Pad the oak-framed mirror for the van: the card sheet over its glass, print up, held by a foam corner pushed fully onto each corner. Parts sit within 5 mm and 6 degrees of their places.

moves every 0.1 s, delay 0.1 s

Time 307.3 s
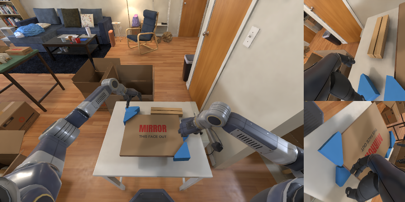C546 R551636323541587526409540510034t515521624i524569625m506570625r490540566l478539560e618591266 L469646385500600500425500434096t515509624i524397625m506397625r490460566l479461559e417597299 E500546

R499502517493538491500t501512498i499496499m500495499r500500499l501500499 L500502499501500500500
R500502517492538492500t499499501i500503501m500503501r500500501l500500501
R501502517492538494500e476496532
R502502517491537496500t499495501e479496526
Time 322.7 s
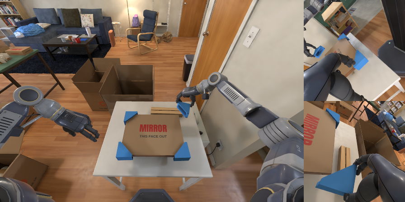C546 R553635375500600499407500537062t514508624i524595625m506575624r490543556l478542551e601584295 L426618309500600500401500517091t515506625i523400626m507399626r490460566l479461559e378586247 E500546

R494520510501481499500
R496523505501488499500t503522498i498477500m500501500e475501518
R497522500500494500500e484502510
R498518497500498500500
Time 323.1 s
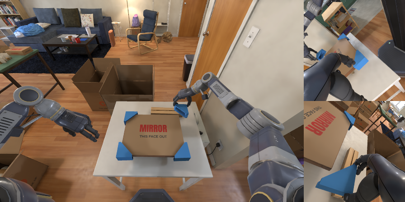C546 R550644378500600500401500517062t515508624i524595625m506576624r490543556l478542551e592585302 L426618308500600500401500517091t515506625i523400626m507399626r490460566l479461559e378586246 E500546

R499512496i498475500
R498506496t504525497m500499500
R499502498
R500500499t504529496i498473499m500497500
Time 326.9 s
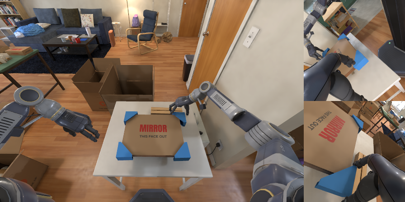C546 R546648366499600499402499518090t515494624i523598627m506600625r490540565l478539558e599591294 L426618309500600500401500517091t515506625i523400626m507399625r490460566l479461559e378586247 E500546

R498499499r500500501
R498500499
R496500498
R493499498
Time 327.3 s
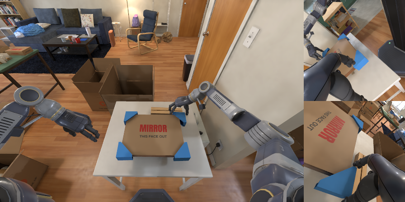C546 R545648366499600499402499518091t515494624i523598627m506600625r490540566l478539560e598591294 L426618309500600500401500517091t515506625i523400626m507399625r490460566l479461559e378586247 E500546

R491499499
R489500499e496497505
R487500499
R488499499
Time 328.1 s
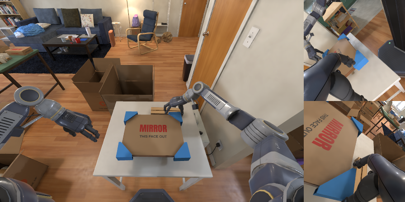C546 R537648366499600499402499518092t515493624i523598627m506600625r490540566l478539560e596591296 L426618309500600500401500517091t515506625i523400626m507399625r490460566l479461559e378587247 E500546

R504497499
R506494499
R506487500
R504478500
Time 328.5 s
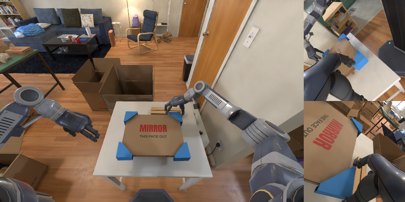C546 R539646367499600499402499518091t515493624i523598627m506600625r490540566l478539560e597590296 L426618309500600500401500517091t515506625i523400626m507399626r490460566l479461559e378587247 E500546

R502470498
R501464495e508482502
R504462490e513481497
R512466482
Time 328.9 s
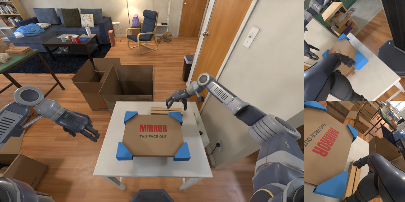C546 R540631365499600499402499518091t515493624i523598627m506600625r490540566l478539560e601583295 L426618309500600500401500517091t515506625i523400626m507399626r490460566l479461559e378587247 E500546

R521472475
R528479471
R528485472
R521490479e515497482
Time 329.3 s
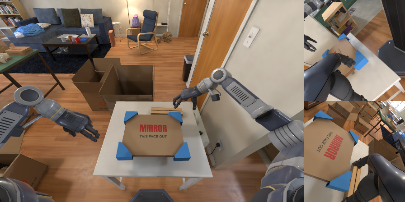C546 R550621353499600500402499518091t515493624i523598627m506600625r490540566l478539560e612582285 L426618309500600500401500517091t515506625i523400626m507399626r490460566l479461559e378587247 E500546

R512495488
R504498495
hold
hold
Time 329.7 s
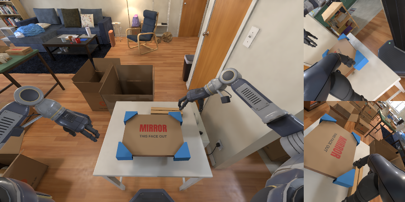C546 R553619350499600499402499518091t515493624i523598627m506600625r490540566l478539560e614581282 L426618309500600500401500517091t515506625i523400626m507399625r490460566l479461559e378586247 E500546

hold
R500502493500496500500t500508500i501498499m500493500
R499505486500492500500t500513500i501494499m500488500
R497508477500487500500i500493499m500489500
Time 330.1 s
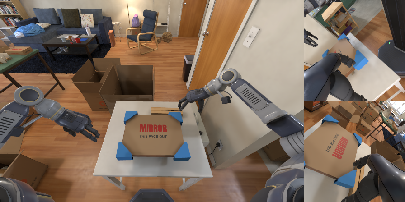C546 R553620349499600499401499513083t515498625i524597627m506596625r490540566l478539560e614581282 L426618309500600500401500517091t515506625i523400626m507399625r490460566l479461559e378586247 E500546

R495512468500482500500t500504500i500492499m500495500e502507492
R494515460500477500500t500501500i500496500m500498500e503508490
R494517455501474500500t500502500i500501500e502510490
R494518453500473500500t500507500i500501500m500497500r500500499l501500499e501511490
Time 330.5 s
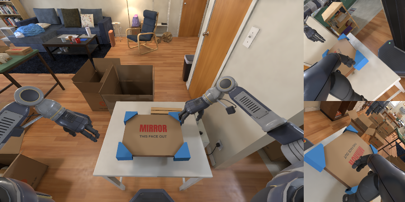C546 R550627331500600500402499478068t515506624i524589626m506588625r490540566l478539560e615586277 L426618309500600500401500517091t515506625i523400626m507399626r490460566l479461559e378587247 E500546

R493518453500472500500t500501500i500498500m500499500r500500501l501500500e500510492
R493519453500472500500t500498500e500509493
R493518454500473500500m500501500e499509494
R494516459500476500500e499507496
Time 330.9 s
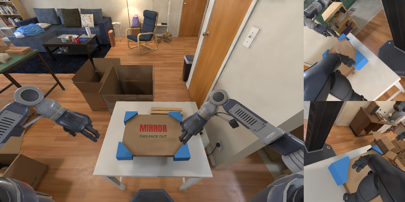C546 R547636311500600500420500440065t515507624i524588626m506587625r490540567l479539560e616591272 L426618309500600500401500517091t515506625i523400626m507399625r490460566l479461559e378586247 E500546

R496513465500479500500
R497510474500485500500r500500499
R498507483499491500500
R499510492499496500500
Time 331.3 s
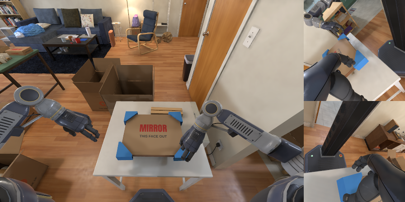C546 R546640299500600500437500423066t515506624i524587626m506587625r490540566l479539560e615593271 L426618309500600500401500517091t515506625i523400626m507399625r490460566l479461559e378586247 E500546

R499515498
R499520500500500500500
R499522501
R496515503
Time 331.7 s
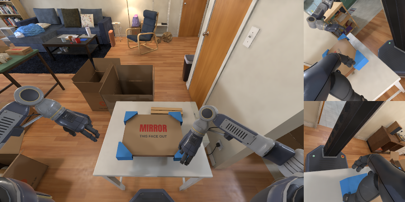C546 R545649299500600500438500422066t515506624i524587626m506587625r490540566l479539560e614596271 L426618309500600500401500517091t515506625i523400626m507399625r490460566l479461559e378586247 E500546

R495506505
R495501505e497497508
R496499503
R498499501
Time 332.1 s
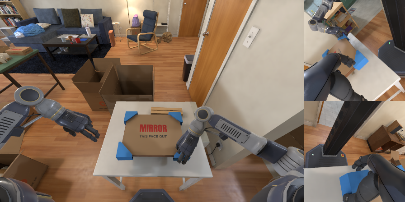C546 R543651301500600500438500422066t516506624i524587626m506587625r490540566l479539560e612596273 L426618309500600500401500517091t515506625i523400626m507399625r490460566l479461559e378587247 E500546

hold
R501499499t499500500
R502497498t499495500i500505500m500505500
R503491496t499486500i500513500m500515500
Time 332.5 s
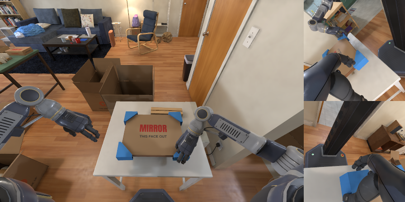C546 R543650301500600500438500422067t515506624i524588626m506588625r490540566l479539560e612597274 L426618309500600500401500517091t515506625i523400626m507399625r490460566l479461559e378587247 E500546

R504484496t500486499m500515499
R503475497m500509499
R502466500i500503500m500502500
R505460503t500499500e505481509
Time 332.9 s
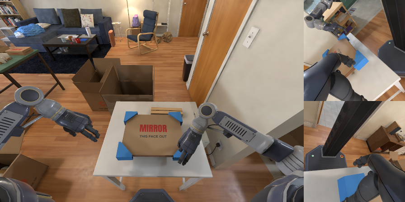C546 R544639301500600500438500422096t515491624i524601626m507603625r490540566l479539560e614593274 L426618309500600500401500517091t515506625i523400626m507399626r490460566l479461559e378587247 E500546

R510459505e508476507
R519463506e512467502
R525469506e513466497
R523479505e510473495
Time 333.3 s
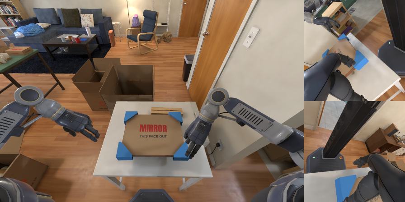C546 R552623304500600500438500422096t515491624i524602625m507603625r490540566l479539560e619580274 L426618309500600500401500517091t515506625i523400626m507399625r490460566l479461559e378586247 E500546

R516487503e507476497
R508494502
hold
R500500499
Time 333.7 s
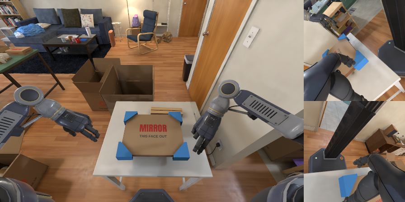C546 R556619305500600500438500422096t515491624i524602625m507603625r490540566l479539560e621573273 L426618309500600500401500517091t515506625i523400626m507399626r490460566l479461559e378586247 E500546

hold
hold
hold
hold
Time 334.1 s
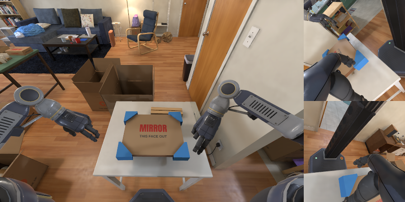C546 R556620305500600500438500422096t515491624i524602625m507603625r490540566l479539560e621573273 L426618309500600500401500517091t515506625i523400626m507399626r490460566l479461559e378586247 E500546

hold
hold
hold
hold
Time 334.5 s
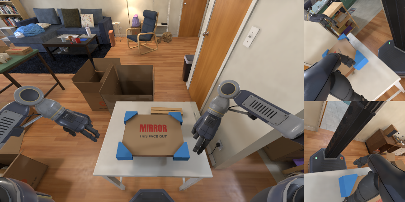C546 R556620305500600500438500422096t515491624i524602625m507603625r490540566l479539560e621573273 L426618309500600500401500517091t515506625i523400626m507399626r490460566l479461559e378586247 E500546

done
